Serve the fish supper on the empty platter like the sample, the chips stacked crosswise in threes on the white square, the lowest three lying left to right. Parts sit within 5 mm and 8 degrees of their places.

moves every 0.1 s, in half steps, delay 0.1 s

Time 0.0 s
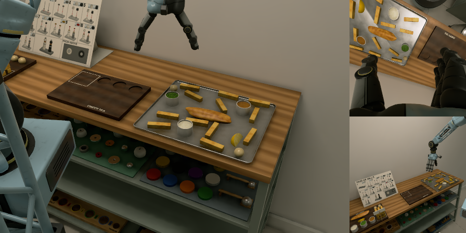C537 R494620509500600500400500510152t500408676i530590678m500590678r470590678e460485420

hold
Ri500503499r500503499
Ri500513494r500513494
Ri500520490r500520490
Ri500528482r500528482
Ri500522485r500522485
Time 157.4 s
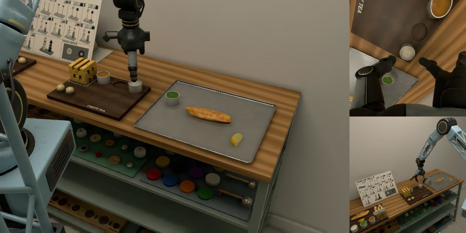C537 R463661537500600504493496600059t500457676i530624658m500540678r470624658e438505462

Rt500485504i500491507m500515503r500492507
Rt500467504i500479514m500527503r500479514
Rt500457500i500473517m500541500r500472517
Ri500475514m500537497r500474514
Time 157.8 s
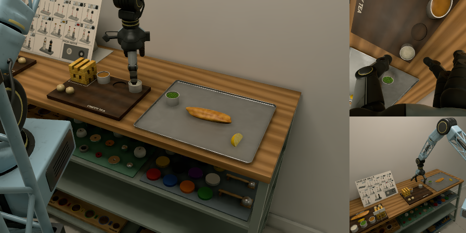C537 R463661537500600504493496600097t500438681i530611667m500559682r470611667e438505462

hold
Rt500486496
Rt500492497
Rt500496498
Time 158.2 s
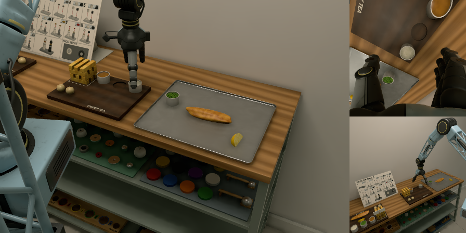C537 R463661537500600504493496600152t500410677i530591678m500589678r470591678e438505462

Rt500499499i500501499m500501499r500501499
Ri500496502m500496502r500496502
Rt500498499
Ri500496502m500496502r500496502
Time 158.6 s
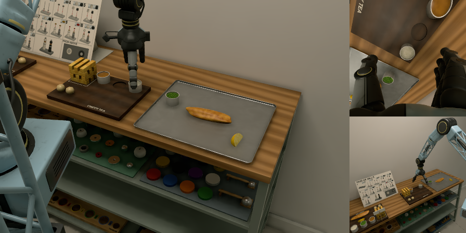C537 R463661537500600504493496600152t500408676i530590678m500589679r470590678e438505462

Rt500498499i500496502m500496502r500496502
Rt500498499i500496502m500496502r500496502
Rt500498499i500496502m500496502r500496502
Rt500498499i500496502m500496502r500496502
Rt500498499i500496502m500496502r500496502
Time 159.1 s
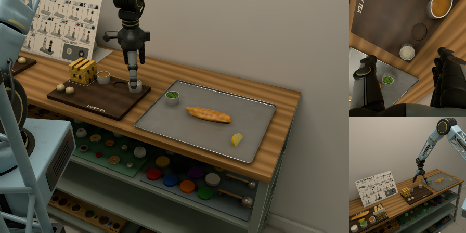C537 R463661537500600504493496600152t500405675i530585681m500583681r470584681e438505462

Ri500496501m500496501r500496501
Ri500496501m500496501r500496501
Rt500499499i500496501m500495501r500496501
Rt500499499i500495501m500495501r500495501
R502498499500502500500t500499498i500487503m500487503r500487503
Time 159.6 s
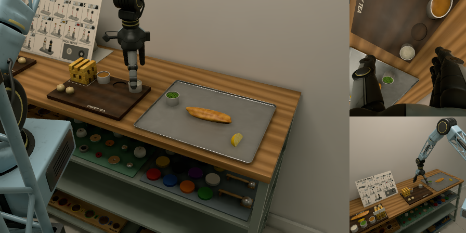C537 R463661537500600504493496600151t500404674i530579683m500578683r470579683e438505462

R508486494500508500500t500500499i500487503m500487503r500487503
R518474488500516500500t500502499i500487502m500487502r500487502
R537474473497536499500t500505501i500487502m500487502r500487502
R553484460496554501500t500507501i500487501m500487501r500487501
